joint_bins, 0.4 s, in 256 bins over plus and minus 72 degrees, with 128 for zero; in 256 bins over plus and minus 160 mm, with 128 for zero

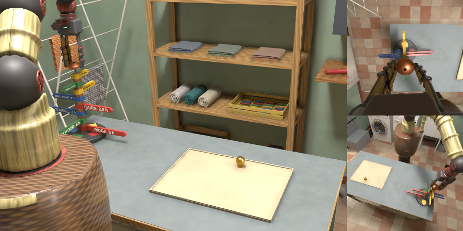R joints -14 49 13 47 0 70 29, 807 193 1162, 0 -1 -100, -25 -97 1, 53. Torso joints 402. Base. Camera -776 -513 1619, 90 17 -39, 17 -99 -4

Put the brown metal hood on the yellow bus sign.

128 128 128 128 128 128 128 96 128 128 128 128
